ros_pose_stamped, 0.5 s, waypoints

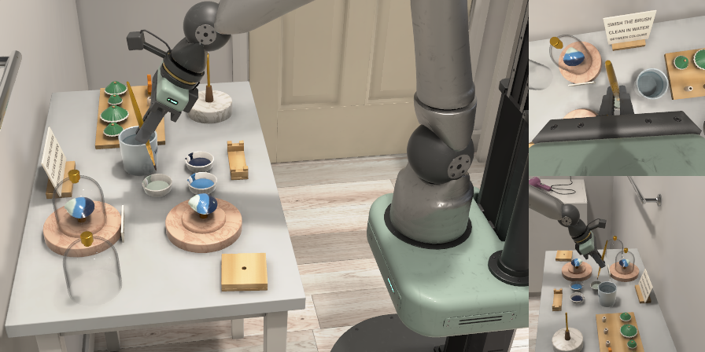R 560 -44 124, 52 -3 -85, -5 -100 0, 8. Camera 514 1023 777, -12 -81 -58, -99 14 1
pose: {position: {x: 0.5596, y: -0.0443, z: 0.1239}, orientation: {x: 0.962, y: -0.026, z: 0.270, w: 0.008}}
gripper: {position: 0.0083}

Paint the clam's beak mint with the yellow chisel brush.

pose: {position: {x: 0.5607, y: -0.0464, z: 0.0976}, orientation: {x: 0.962, y: -0.026, z: 0.270, w: 0.009}}
gripper: {position: 0.0000}
